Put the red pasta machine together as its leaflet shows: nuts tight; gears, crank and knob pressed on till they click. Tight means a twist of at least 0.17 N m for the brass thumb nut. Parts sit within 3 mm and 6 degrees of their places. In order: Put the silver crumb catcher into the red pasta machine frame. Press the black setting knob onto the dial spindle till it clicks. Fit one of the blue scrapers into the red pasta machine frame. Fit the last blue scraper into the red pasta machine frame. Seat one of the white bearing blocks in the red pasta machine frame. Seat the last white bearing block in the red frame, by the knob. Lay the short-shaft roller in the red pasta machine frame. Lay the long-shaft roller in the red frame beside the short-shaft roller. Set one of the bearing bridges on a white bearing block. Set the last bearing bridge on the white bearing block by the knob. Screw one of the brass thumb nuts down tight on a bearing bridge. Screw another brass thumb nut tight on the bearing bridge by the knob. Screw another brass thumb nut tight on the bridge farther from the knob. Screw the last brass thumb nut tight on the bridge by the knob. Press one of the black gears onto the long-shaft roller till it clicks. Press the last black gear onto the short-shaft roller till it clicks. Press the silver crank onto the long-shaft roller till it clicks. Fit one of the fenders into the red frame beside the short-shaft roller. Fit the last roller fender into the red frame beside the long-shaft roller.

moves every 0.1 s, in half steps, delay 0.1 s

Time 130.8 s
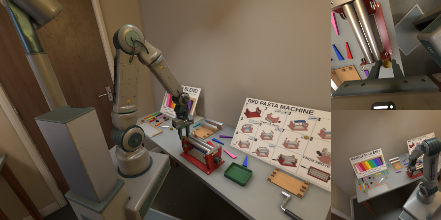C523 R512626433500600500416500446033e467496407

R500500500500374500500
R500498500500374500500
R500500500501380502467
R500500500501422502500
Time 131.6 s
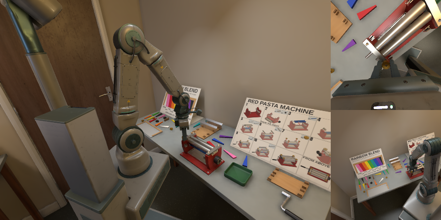C523 R512626433501600500492501400022e468496405

R499500503499622498500
R499500503499622498500
R500500504500622500500
R501500506500622500500
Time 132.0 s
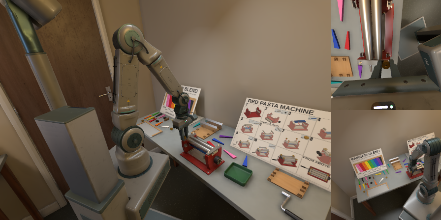C523 R511626432501600499420500440022e467496406

R503500507500622500500
R503500507502622499500
R505500506501622497500
R508500507501622497500
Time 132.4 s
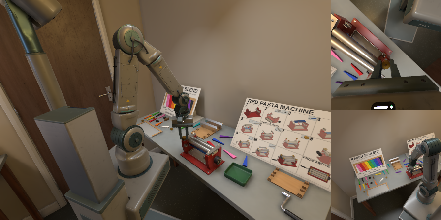C523 R511626432499600499402500521022e466496408

R508500507501622497500
R510500506500622496500
R512500506500622496500e492502515
R511500504500622496500e493502517
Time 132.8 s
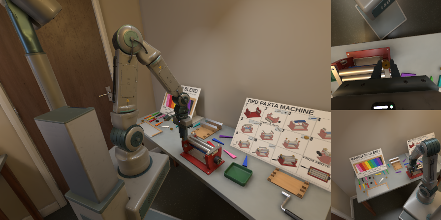C523 R510626433498600499443500582022e466496410

R512500503500622496500e492502515
R512500503498622496500
R512500501498624496500
R511500499498624496500
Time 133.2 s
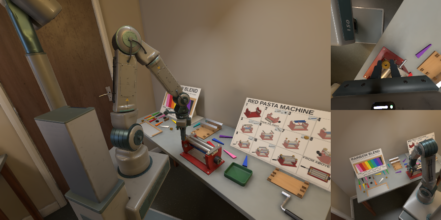C523 R511626433498600500534501594023e464496413

R505500502499624498500
R502500504499622498500
R503500505499624498500
R504500505501622497500
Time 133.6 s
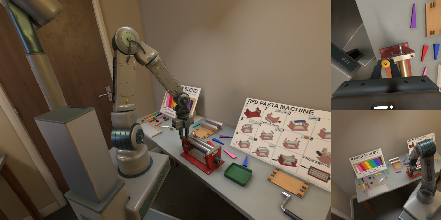C523 R511626433499600500593501536023e462497415

R504500505501614497500
R506500504499576498500
R505500502500534500500
hold
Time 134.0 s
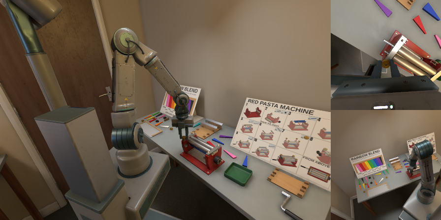C523 R511626433499600500596501473022e460497418

hold
R506500499499530498500
R506500499499554498500
R505500502499546498500
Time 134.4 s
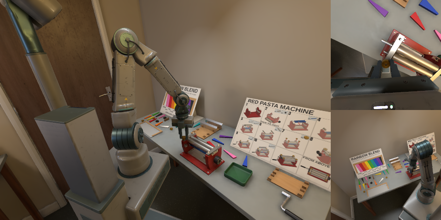C523 R511626433499600500592501460023e460497419

hold
R504500500
hold
R504500500502494499510
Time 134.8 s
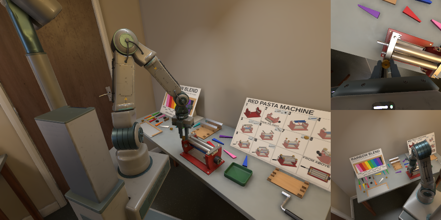C523 R511626433500600500585500448022e459498420

R504500500502452499500
R502500499502406499500
R499498498500380500500
R499500498500376500500
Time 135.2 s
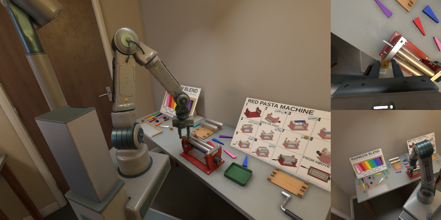C523 R512626433500600501599500488032e460497418

R500500500500376500500
R500500500500376500500
R500498500501374502500
R500500500501374502500
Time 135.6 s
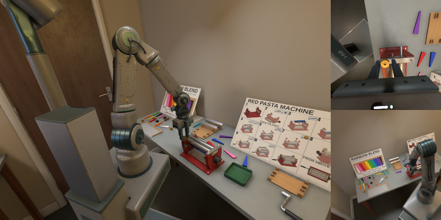C523 R511626433500600500573500569032e463497414

R500500500500376500500
R500500500500376500500
R500500500500376500500
R502500499501376502500
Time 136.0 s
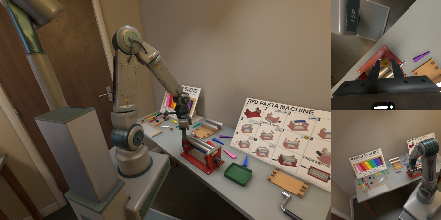C523 R511626433500600500504500600032e464496411

R500500500501376502500
R502500499500376500500
R500500500500376500500
R500500500500376500500
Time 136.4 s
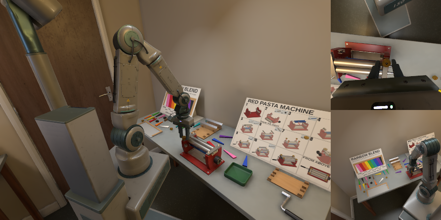C523 R512626433500600499419501558032e466496410

R500500500501376502500
R502500499501374502500
R500500500500374500500
R500500500502384499467
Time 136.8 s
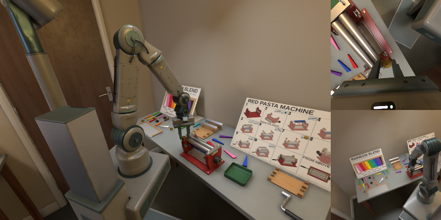C523 R512626433500600499403500474032e467496408

R500500500500426500500
R502500499500478500500
R505498502500542500500
R505498502501590497500
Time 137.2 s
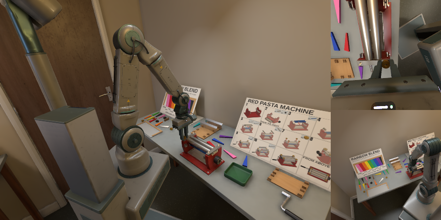C523 R511626433500600499423500436022e467496407

R504500505499616498500
R504500505499620498500
R506500504501620497500
R506500504501622497500
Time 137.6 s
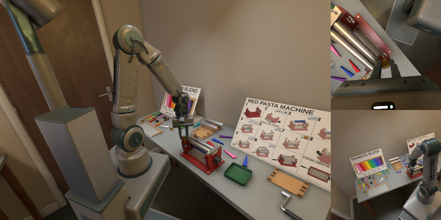C523 R511626433499600499400500510023e466496408

R508498503501622497500
R507500501499622498500
R506500499499622498500
R504500498500622500500
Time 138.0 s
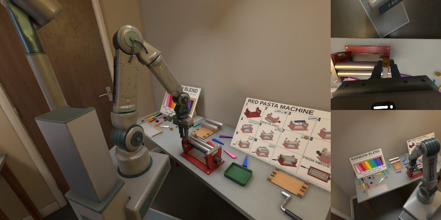C523 R511626433499600499440500580023e466496410

R502500499500622500500
R502500499499620498500
R500500500497620499500e490502516
R499500503500620500500
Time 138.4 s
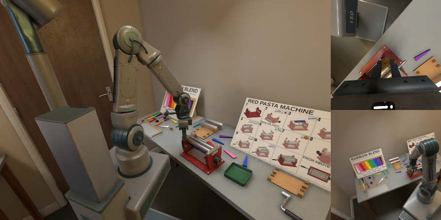C523 R512626433499600500519500598023e465496411

R499500503500618500500
R502500504500618500500
R503500505499618498500
R503500505499618498500
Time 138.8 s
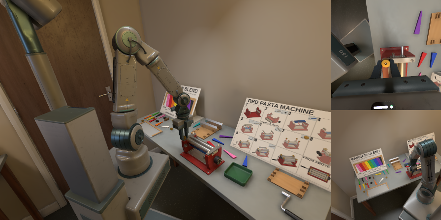C523 R511626433499600500585501553023e463497414

R504500505501620497500
R506498504501612497500
R507498501500574500500
R507500501500530500500
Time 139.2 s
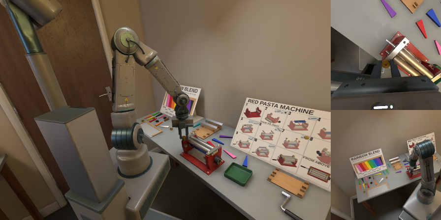C523 R511626433500600501597501477023e461497417

R506500499
R506500499501502497500
hold
hold
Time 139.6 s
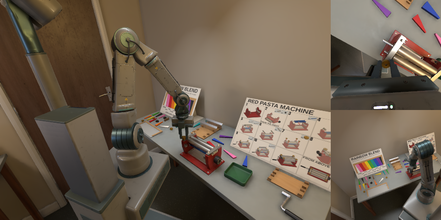C523 R511626433499600501596501471022e461497417

R506500499499528498500e493502514
R506500499499554498500
R505500502499546498500
hold
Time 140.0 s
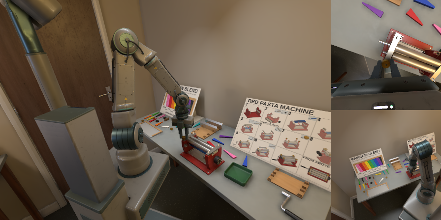C523 R511626433500600501587501451023e460497419

hold
hold
R504500498500450500510
R504500498500400500500
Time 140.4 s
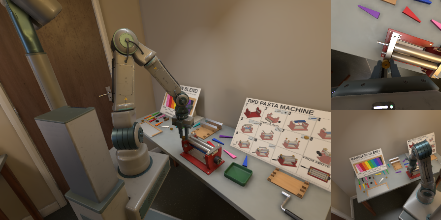C523 R511626434500600501586500449023e459498420

R504500498500374500500
R500500500502374499500
R498500501503374501500
R499500498501372502500
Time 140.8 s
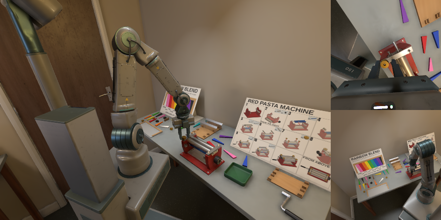C523 R512626433500600501594500533032e462497416

R500500500500372500500
R500500500500374500500
R500498500500374500500
R500498500500372500500
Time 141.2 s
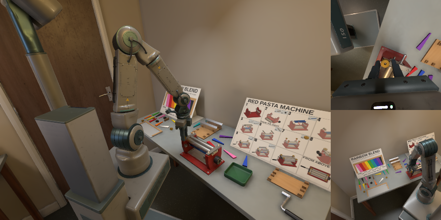C523 R511626433499600500533500594032e464496413

R500500500500372500500
R500502500501382502467
R502500499501424502500
R502500499500478500500
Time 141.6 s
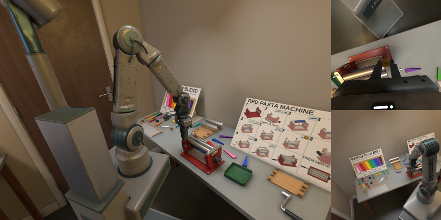C523 R511626433500600499458500591023e465496410

R501500497500542500500
R501500497500588500500
R502500499499612498500
R500500500499616498500
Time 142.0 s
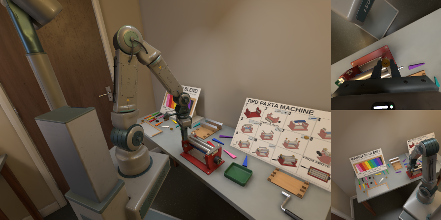C523 R512626433499600500483500599023e465496411

R498500501500616500500
R499500503500616500500
R501500502500616500500
R502500504500616500500
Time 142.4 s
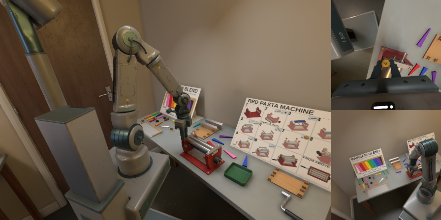C523 R511626433499600500560501580023e464496412

R503500505500614500500
R503500505499614498500
R505500506499616498500e484504523
R504500505501608497500e484504523
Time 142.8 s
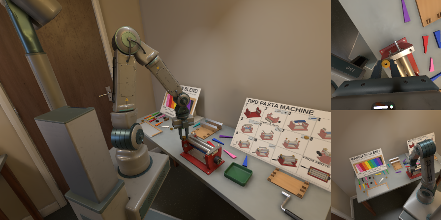C523 R511626433499600500599501513023e462497415

R505500502501572497500
hold
R506498499500506500500
R506498499500502500500
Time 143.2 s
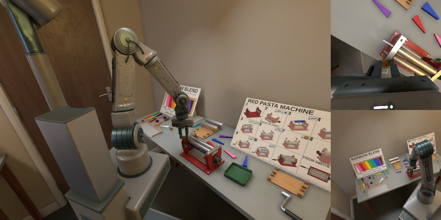C523 R511626433500600501596500472022e460497418

hold
R506500499500506500500
R506500499499528498500
R506498499499550498500
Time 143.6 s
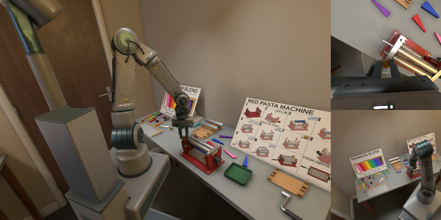C523 R511626433499600501595501469022e460497418

R506498499499542498500
hold
R504500500501506497500
hold
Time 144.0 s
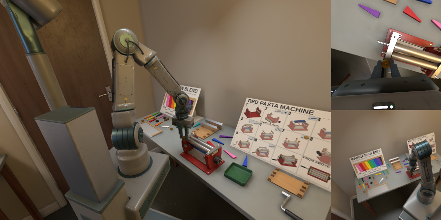C523 R511626433499600500586501448022e459498420

hold
R504500500500452500510
R504500500500402500500
R502500499500376500500
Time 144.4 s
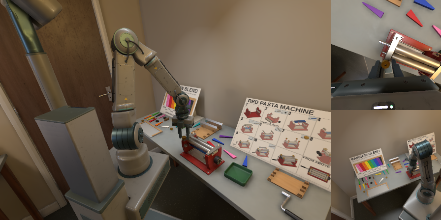C523 R512626433500600501594500466032e460497419

R500500500500374500500
R500500500500374500500
R500500500501376502500
R500498500501376502500
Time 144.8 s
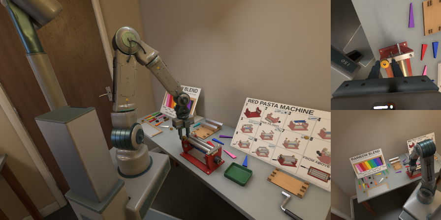C523 R512626433500600500586500552032e463497415

R500498500500376500500
R500500500502376499500
R500500500501376502500
R500500500501376502500
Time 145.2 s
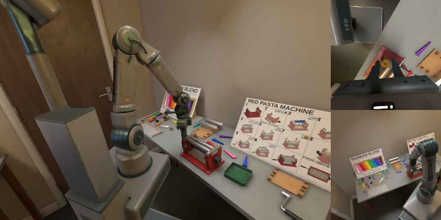C523 R511626433500600500515500599032e464496412

R500500500500374500500
R499500498500376500500
R502500499500376500500
R502500499500376500500
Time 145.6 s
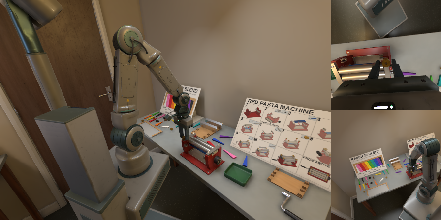C523 R511626433500600499433500575032e465496410

R502500499500376500500
R500500500501376502500
R500500500501374502500
R500500500500374500500
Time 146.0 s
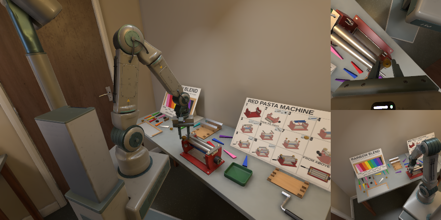C523 R512626433500600499400500496032e466496408

R500500500500384500467
R500500500500426500500
R505500502502478499500
R505500502502542499500
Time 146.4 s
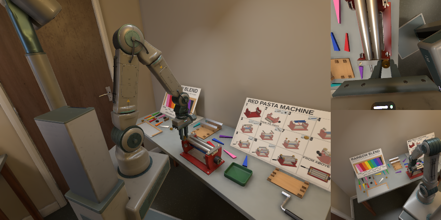C523 R511626433500600499423500436022e467496407

R505500502501590497500
R504500503499616498500
R504500505499620498500
R506500504499620498500
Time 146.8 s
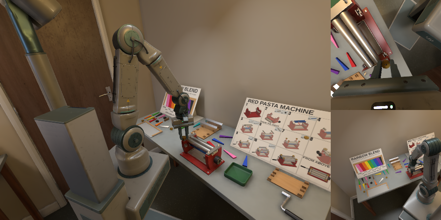C523 R511626433500600499401500490023e466496407

R506500504501622497500
R507500501501622497500
R506500499499622498500
R506500499499622498500
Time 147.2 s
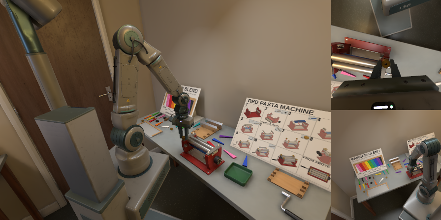C523 R511626433500600499418500557023e466496409

R504500500499622498500
R504500498499622498500
R502500499500622500500
R500500500500620500500
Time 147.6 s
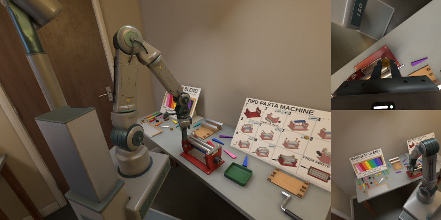C523 R512626433499600500488500599023e465496411

R499500503500618500500
R499500503499618498500e488502517
R500500504499620498500
R501500506500618500500
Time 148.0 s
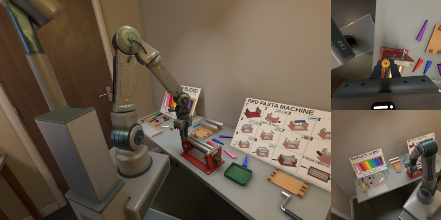C523 R511626433499600500565501576023e464496413

R504500505500618500500
R506500504499620498500
R506500504501612497500
R506498504501574497500
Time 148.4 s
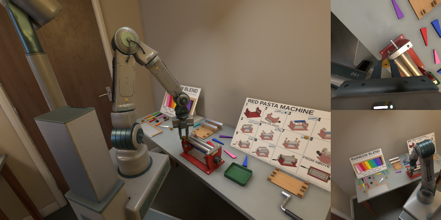C523 R511626433499600500600501494023e462497416

hold
R506498499499506498500
hold
hold
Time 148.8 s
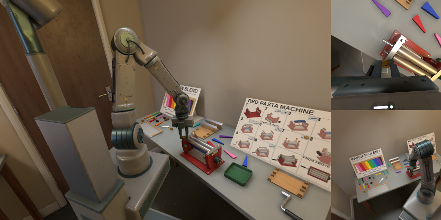C523 R511626433500600501596501472022e461497418

R506500499500528500500
R506500499500554500500
R504500500499546498500
hold
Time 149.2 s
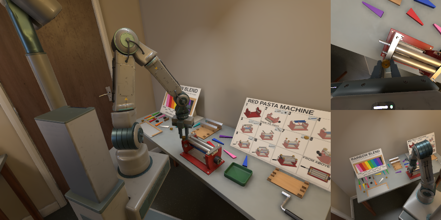C523 R511626433499600501587501451023e460497419

hold
hold
R504500500502450499510
R504500500502400499500
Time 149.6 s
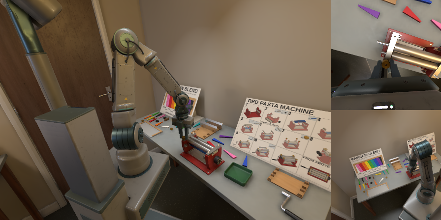C523 R511626433500600501586500450023e460497419

R504498498500374500500
R505498496500372500500
R505498496500370500500
R499500498500370500500
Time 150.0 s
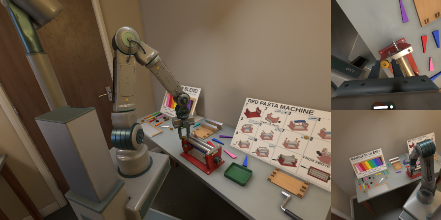C523 R512626433499600500595501532032e462497415

R498500501500372500500
R500500500501372502500
R502500499501372502500
R500500500502374499500
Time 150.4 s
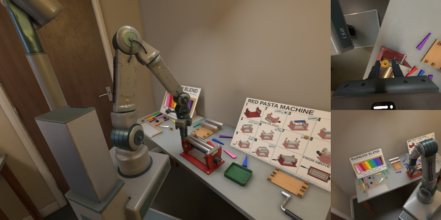C523 R511626433499600500533501594032e464496412

R500500500502374499500
R500500500500382500467
R500500500498424501500
R501500497498478501500
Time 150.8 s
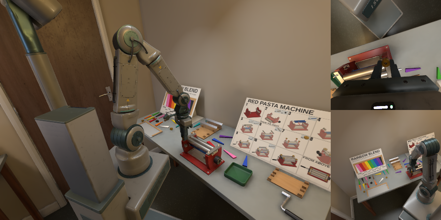C523 R511626434500600500451500587022e465496410

R501500497500540500500
R501500497500588500500
R502500499500612500500
R500500500500616500500
